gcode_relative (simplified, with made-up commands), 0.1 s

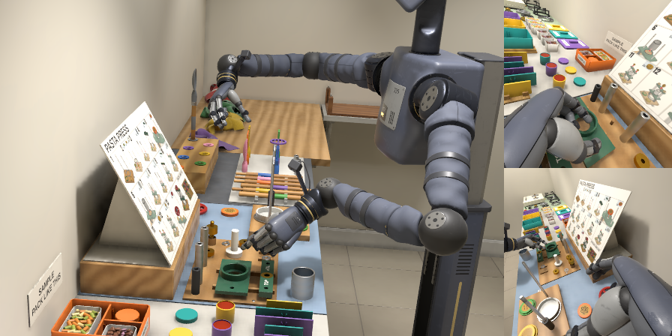R 502 -243 1058, -43 53 -73, 78 62 0, 89, tips 15 -5 124, 24 99 125, 6 99 125, -9 40 66, -21 39 59. L 510 237 890, 69 -33 -64, -43 -90 0, 14, tips 15 -26 125, 15 -68 126, 7 -43 74, -10 -40 66, -22 -39 60. Base. Camera 717 1595 1521, -14 -94 -31, -99 13 6

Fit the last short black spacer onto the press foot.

T1 G91 G1 X0.0 Y0.0 Z0.0 A0.0 B0.0 C0.0 S88.6
T2 G91 G1 X14.3 Y19.6 Z0.4 A0.0 B0.0 C0.0 S14.2
